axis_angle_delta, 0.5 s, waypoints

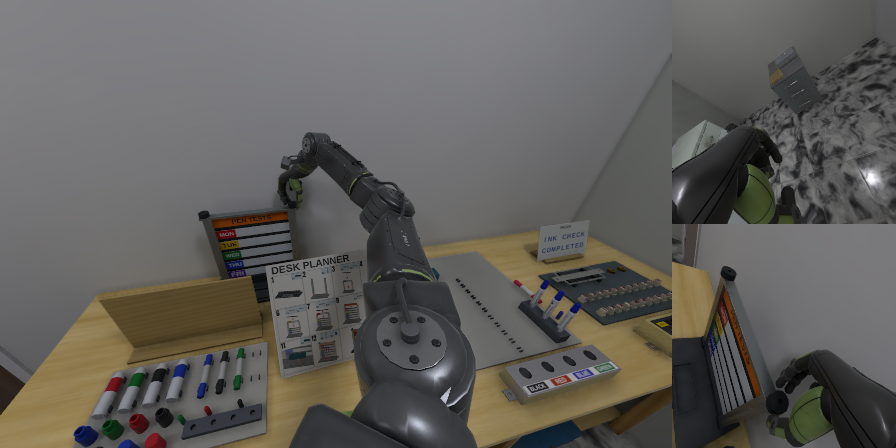R 480 -684 326, 0 -1 -100, 98 -21 0, 34, tips 15 22 125, 24 71 125, 6 72 125, -10 40 66, -22 39 60. L 521 565 351, -2 -3 -100, -66 -75 4, 19, tips 17 -23 106, 17 -71 108, 6 -44 74, -10 -40 66, -21 -39 60. Base. Head -66 31. Camera 59 -83 680, 34 -78 -52, -92 -40 0

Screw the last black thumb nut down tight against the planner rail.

right position: 0.0 0.1 -0.1; rotation: -0.41 0.89 0.18 0.1; gripper: 2.3; thumb: 0.0 0.6 0.0; index: 0.0 -0.5 0.0; middle: 0.0 -0.5 0.0; ring: 0.0 0.0 0.0; little: 0.0 0.0 0.0
left position: 0.0 0.0 0.0; rotation: -0.98 0.05 0.19 0.1; gripper: 2.0; thumb: 0.0 0.0 0.0; index: 0.0 0.0 0.0; middle: 0.0 0.0 -0.1; ring: 0.0 -0.1 -0.1; little: 0.0 0.0 0.0
base: 0.0 0.0 0.0
head: 0.1 0.0
